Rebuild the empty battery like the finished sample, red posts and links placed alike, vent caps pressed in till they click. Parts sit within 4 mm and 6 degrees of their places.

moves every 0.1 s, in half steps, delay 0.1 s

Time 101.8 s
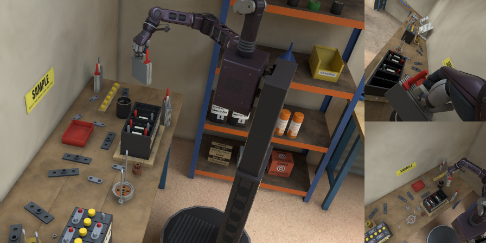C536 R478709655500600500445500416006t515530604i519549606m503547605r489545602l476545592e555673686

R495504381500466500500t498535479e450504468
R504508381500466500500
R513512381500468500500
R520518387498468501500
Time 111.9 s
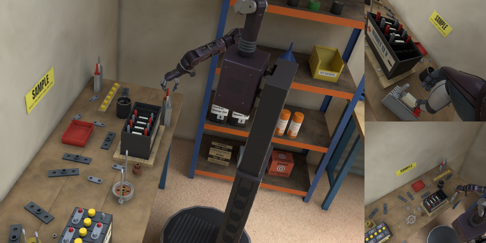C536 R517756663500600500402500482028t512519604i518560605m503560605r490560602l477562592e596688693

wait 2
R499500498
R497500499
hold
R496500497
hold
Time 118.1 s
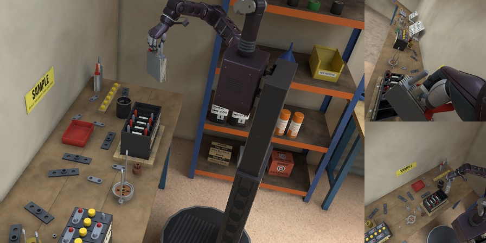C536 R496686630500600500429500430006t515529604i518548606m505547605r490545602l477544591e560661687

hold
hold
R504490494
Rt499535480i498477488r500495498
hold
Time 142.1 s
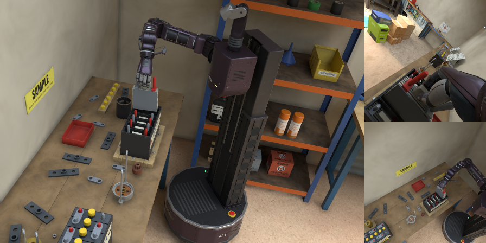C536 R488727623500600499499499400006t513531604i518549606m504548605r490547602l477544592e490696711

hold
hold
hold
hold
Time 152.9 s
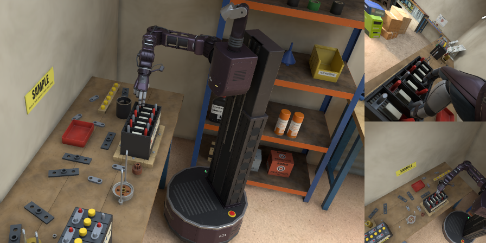C536 R484749625501600500488500401061t513504605i520575605m505579605r492534556l482533550e491708714

R425488513501528502500i500490500m500488500e500486504
R453492509501518502500t500506500i500495500m500493500
Ri500497500m500495500
Rt500502499m500499499
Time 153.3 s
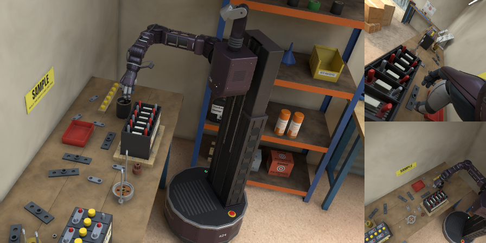C536 R469747628501600500470500404038t513514605i520564606m505566606r492534556l482533550e491706715

Rt500507499i500495499m500496499r500500498l500500499
Rt500502500i500498500m500498500r500500499l501500500
Rt500499500i500501500r500500501 B501502500
Rr500500501 B505509500
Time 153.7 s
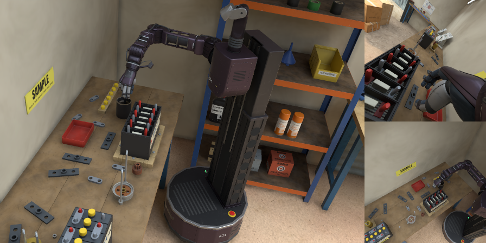C536 R468747628500600500470500405030t513519604i520560605m505563605r492534554l482533550e491706715

B511520500
B517531500
B522540499
B526548499
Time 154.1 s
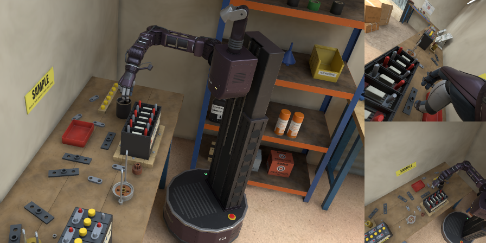C536 R468746621500600500470500405034t513516604i520563605m505563605r492534556l483533550e490705707

B529554499
B532559500
B534561499
B534561499
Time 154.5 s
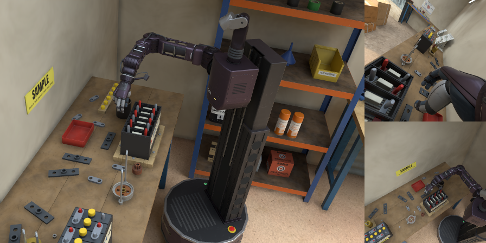C536 R465747597500600500470500405034t513516604i520563605m505563605r492534556l483533550e487706683

B533560499
B530555500
B527551500
B523543499
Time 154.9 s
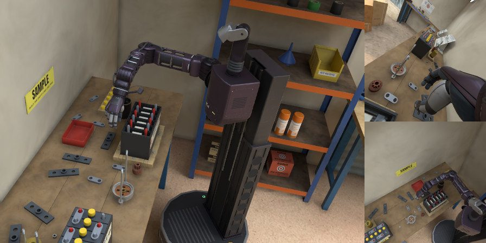C536 R461747569500600500469500405034t513516604i520563605m505563605r492534556l483533550e484706656

B519535499
B514525500
B508515500
hold
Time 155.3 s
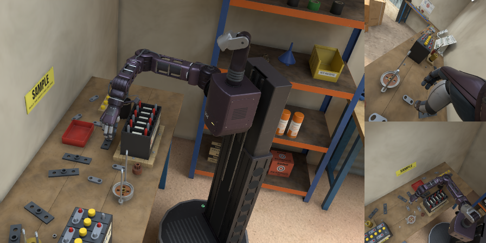C536 R459747552500600500469501405034t513516604i520563605m505563605r492534556l483533550e483706639

hold
hold
hold
hold
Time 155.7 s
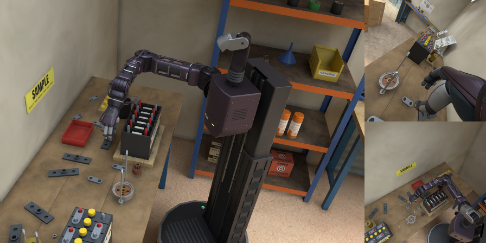C536 R459747551500600500469500405034t513516604i520563605m505563605r492534556l483533550e482706638

hold
hold
hold
R476516514500508500500
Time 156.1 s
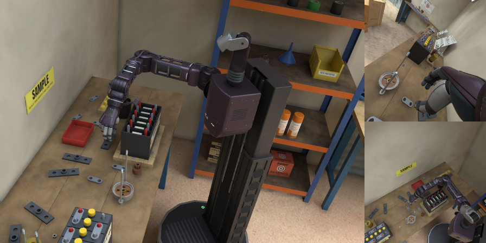C536 R459747551500600500469500405034t513516604i520563605m505563605r492534556l483533550e482706637

R448532526500516500500
R424546540500522500500
R417548544500524500500
R413548545501524502500
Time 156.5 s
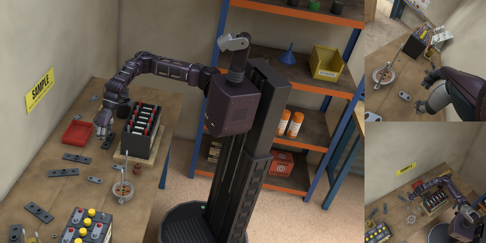C536 R451752555501600500461500408034t513516604i520563605m505563605r492534556l483533550e483708639

R415550544501524502500
R417554544501524502500
R418558543501526502500
R426568539501526502500
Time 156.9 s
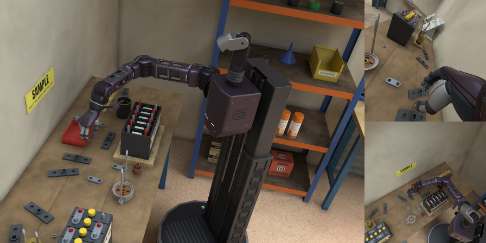C536 R434762564501600500447501415034t513516604i520563605m505563605r492534556l483533550e483713638

R434576533499524503500e497532475
R452580525501522502500
R467576515501520502500
R484566508501516502500
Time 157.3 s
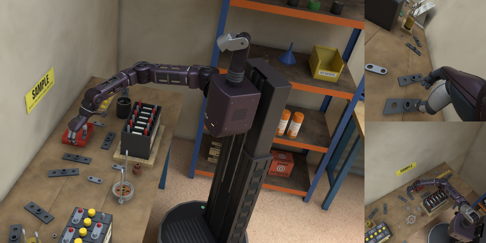C536 R420776571501600500434500425034t513516604i520563605m505563605r492534556l483533550e482720633

R493552503499512503500
R500534500
R502520499501504502500
R502510499
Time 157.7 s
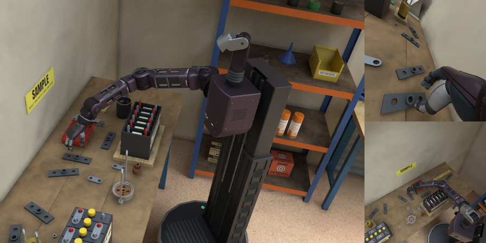C536 R418787572500600500428500431034t513516604i520563605m505563605r492534556l483533550e483725630

hold
hold
hold
hold
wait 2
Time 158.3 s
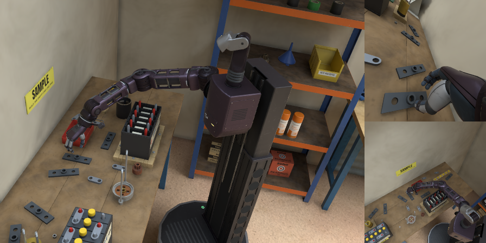C536 R418789572500600500427500431034t513516604i520563605m505563605r492534556l483533550e483726630

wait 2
R504514500
R504532500
R504546500
R502546499
R503542501
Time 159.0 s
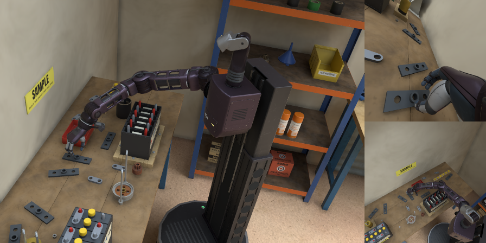C536 R418794572500600500427500431034t513516604i520563605m505563605r492534556l483533550e484729628

R504532498
R502518499
hold
hold
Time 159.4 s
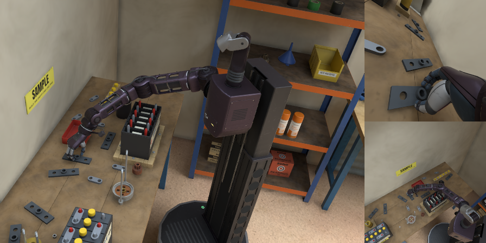C536 R418801572500600500427500431034t513516604i520563605m505563605r492534556l483533550e485733625

hold
Rt500512500i500488500m500488500
hold
Rt500511500i500489500m500489500
Rt500504499i500499499m500499499
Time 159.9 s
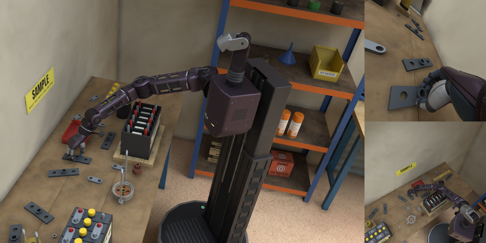C536 R418801572500600500427500431020t513522605i520555606m505555606r492534556l483533550e485733625

Rt501512496i499497498m500497497r500500498l500500498
Rt502519493i498493497m499494496
R504494498m499492496r500500497
R504484498t501518494i499489497m499489496l501500498
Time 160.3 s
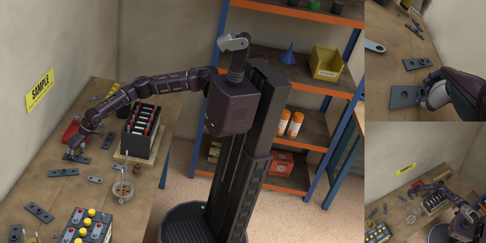C536 R418801572500600500427500431018t513525604i520555605m505555605r492534554l482533549e485733625

R504468498t501514496i499490497m500491497r500500498
R504450498t500511497i499492498m500492498r500500498l501500498e495466522
R511428499i499493498r500500498l500500498e490454531
R520406495t500514496m500493497r500500498l500500498e493444541
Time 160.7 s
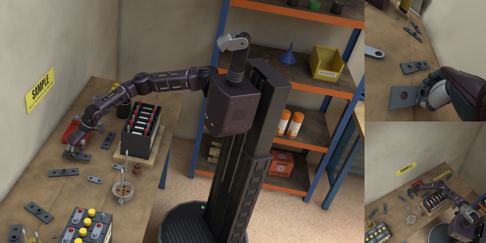C536 R418794572500600500427500431018t513524604i520554605m505555605r492534552l483533547e484730628

R534396493r500500498l500500498e499444549
R549394490t501516495i499492498m500492497r500500498e505446553
R563396488499498498500t501518494i499491497m500491496r500501498l500501498e509448553
R574404488t502519494m500490496e511456548
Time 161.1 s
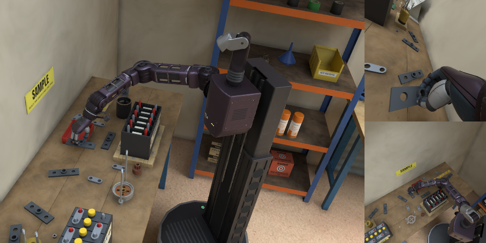C536 R425775571499600500427500431018t512524604i520554605m505555605r492533549l482533544e483719637

R584412485e510456540
R591420482r500501499l500501499
R595426482
R597426481
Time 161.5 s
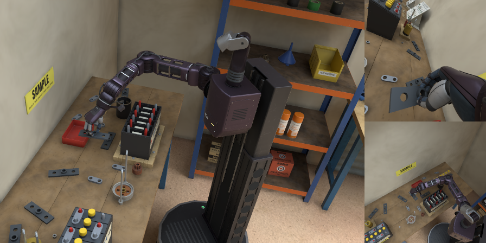C536 R441759568500600500428499431017t512524604i520554605m505555605r492535548l482534543e485710645

R595430482
R585434484r499501499
R565450487
R534474493
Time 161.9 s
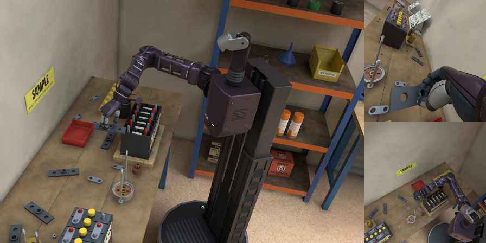C536 R459745566500600500428499431017t512524604i520554605m505555605r491536547l482535543e487704649

hold
R501498497t502513496i499494498m500493497
hold
hold
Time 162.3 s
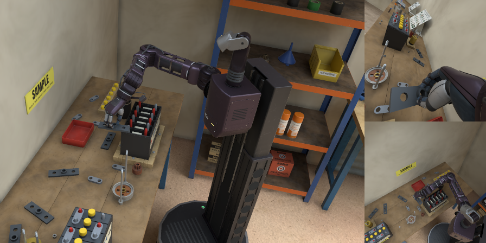C536 R460744565500600500428500431018t513524604i520554605m505555605r491536547l482535543e487704649

hold
B496499500
B485495500
B469490500
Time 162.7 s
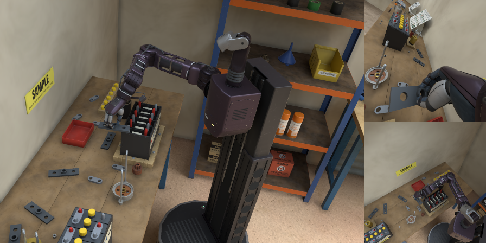C536 R460744565501600500428500431018t513524604i520554605m506554605r491536547l482535543e487704649

B456485500
R511494506 B449483500
B450483500
B457486500
